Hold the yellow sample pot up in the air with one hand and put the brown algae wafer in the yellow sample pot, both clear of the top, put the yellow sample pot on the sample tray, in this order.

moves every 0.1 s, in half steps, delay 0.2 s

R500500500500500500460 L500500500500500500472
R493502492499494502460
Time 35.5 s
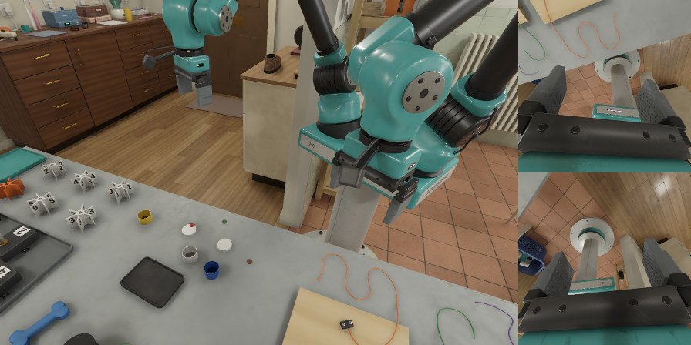C537 R460571426500600500437500578094 L549576332499600500437499578094

R483506482498486503462 L500500500500500500465
R473510470496478505500
R464514461494472505500
R461516456494468505500
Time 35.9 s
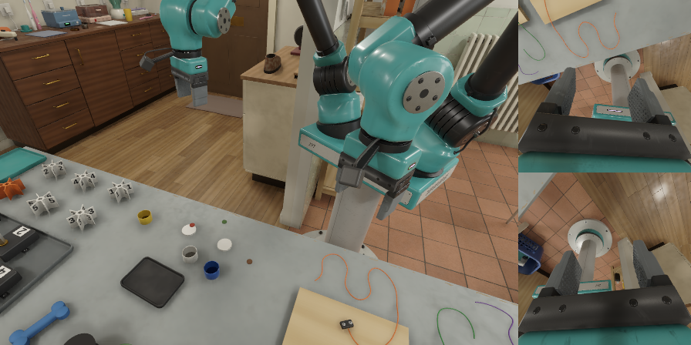C537 R458571423498600499431499573066 L549576332499600500437499578066

R460514453494466505500
R460514453491466506500
R459516452491466506500
R459516452491466506500
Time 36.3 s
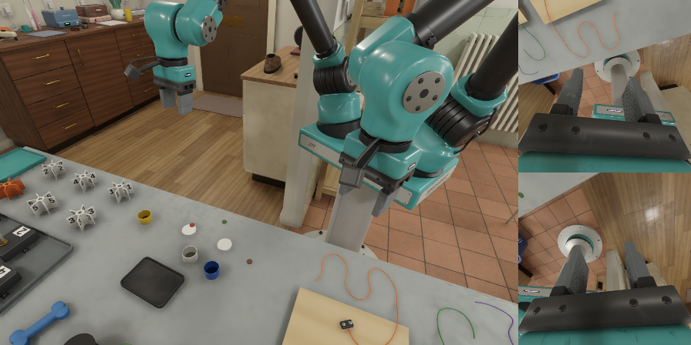C537 R450575413496600493416500554050 L549576332499600500437499578054

R459516452492466504500
R460514453492468504500
R462516451490468503500
R460514453490466503500
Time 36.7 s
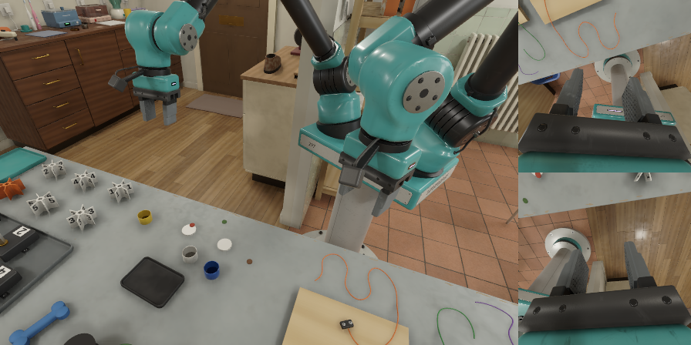C537 R441578402495599486405500531050 L549576332499600500437499578054

R459516452490466503500
R460514453489466502500
R462516454490466500500
R463518452490466500500
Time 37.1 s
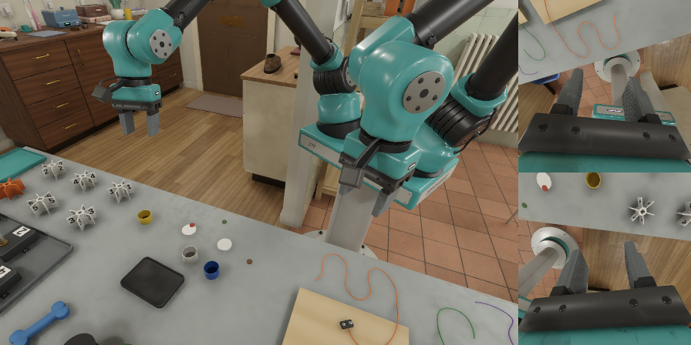C537 R432581392498598478400500506050 L549576332499600500437499578054

R466522452490466500500
R472526457491468498500
R478532459491468498500
R484542461491466498500
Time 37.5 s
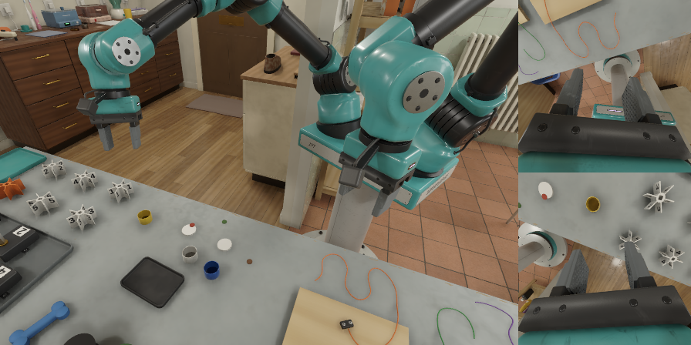C537 R425586382506596472402500480050 L549576332499600500437499578054

R493552462492466497500
R503554470492470497500
R508550479492478497500
R507534488496486499500
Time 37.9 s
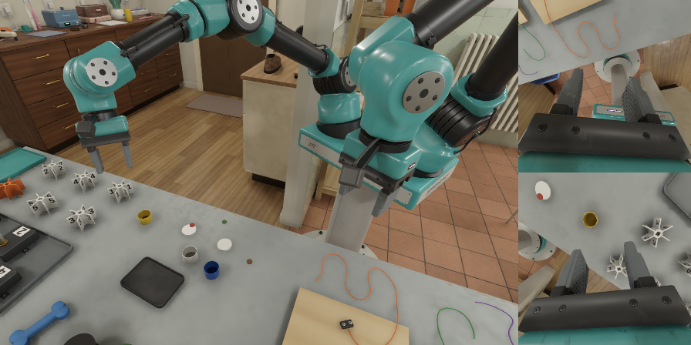C537 R423595373516594469410500456050 L549576332499600500437499578054

R504514495
hold
hold
R500504500500500500496 L500500500500500500470
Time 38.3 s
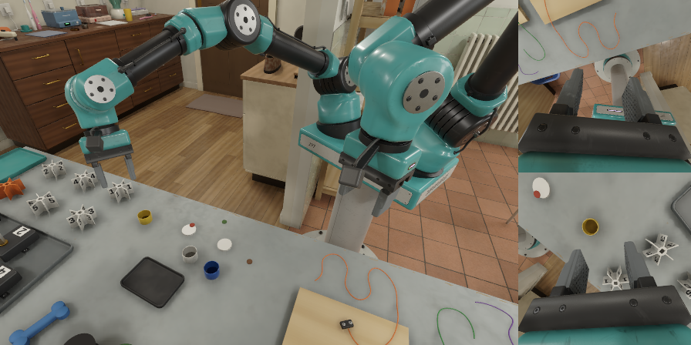C537 R424601371519593468415500448050 L549576332499600500437499578054

R507520500
R517540500
R526560502500500497500
R532574501
R529566502
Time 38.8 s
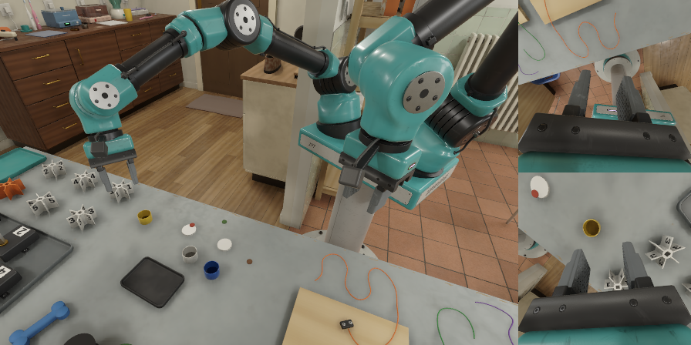C537 R425605371519593468415500448046 L549576332499600500437499578032

R522546501
R512526501
hold
R500500500
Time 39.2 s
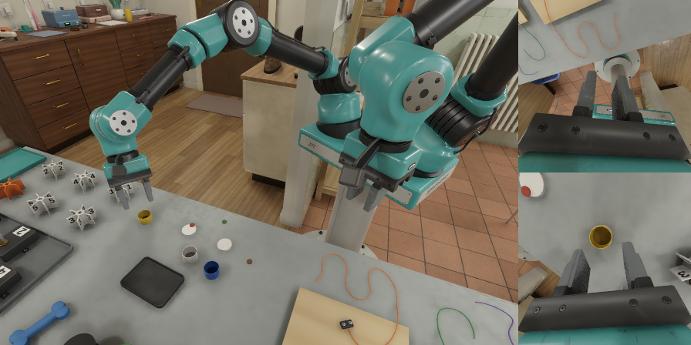C537 R431619371520593468415501448046 L549576332499600500437499578024

hold
R500502500
R502512497
R504524491
R507530488500502500500
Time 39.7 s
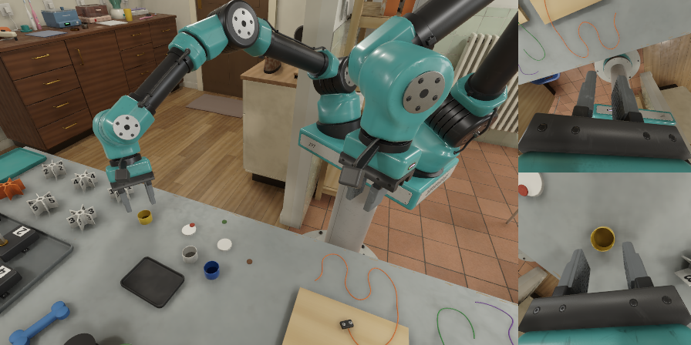C537 R432621371520593468415500448046 L549576332499600500437499578024

R506526489
R502514494
hold
hold
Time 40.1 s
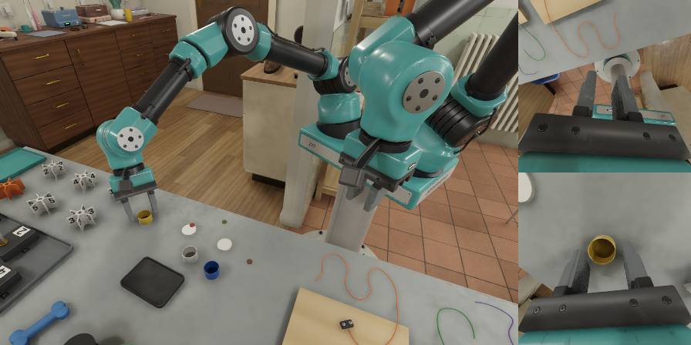C537 R433626369520593468414501449046 L549576332499600500437499578024

R500500500500500503482
hold
R502500501500500500500
hold
R500498500 L497500500500502500500
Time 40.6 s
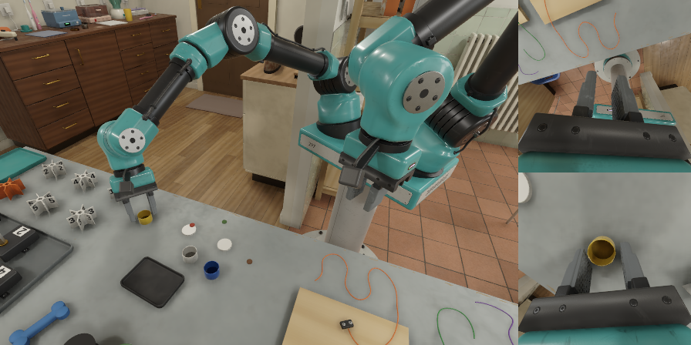C537 R433626369519593468414499449036 L549576332499600500437499578024

R500486500 L488506503500510500500
R501468498 L476512505500518500500
R508448499500498500500 L465518506500526500500
R521432498 L456520509500534500500
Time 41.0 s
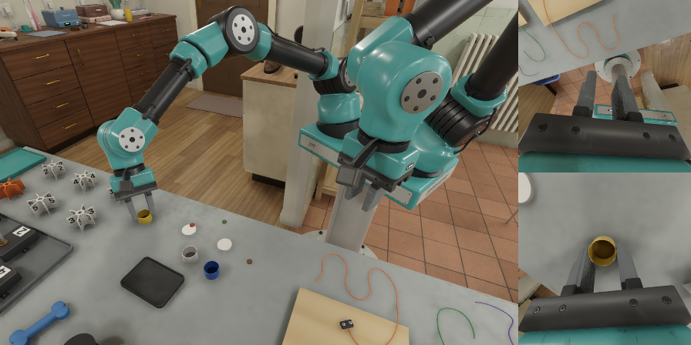C537 R433624369519593468414500449032 L548577332499600500441499581024

R538426499500498500500 L451522508500536500500
R558428499 L451522508500536500500
R570434497501496498500 L451522508499536502500
R572444497 L452524511499536502500
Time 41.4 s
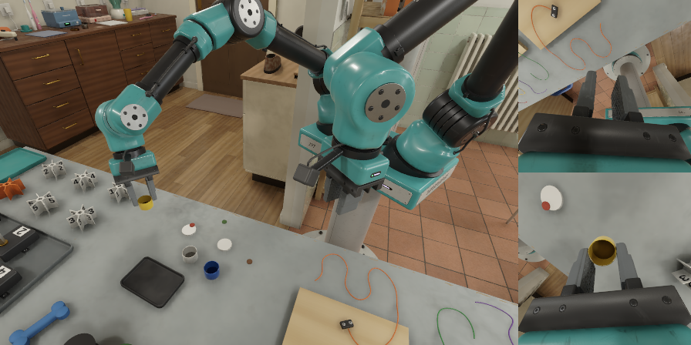C537 R438612369519593468415499448032 L539580334500600500460500592024

R565456496 L451524508500536500500
R547468498500498500500 L453522510500536500500
R526482499 L452522511502536501500
L452522511502536501500
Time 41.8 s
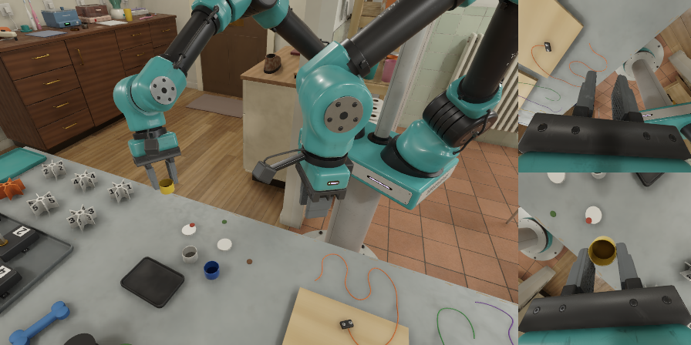C537 R453599368520593468416500446032 L529585335499600500486500599024

L451524508500538500500
R500500500 L452522507499536502500
L451524508499536502500
L453526510500536500500
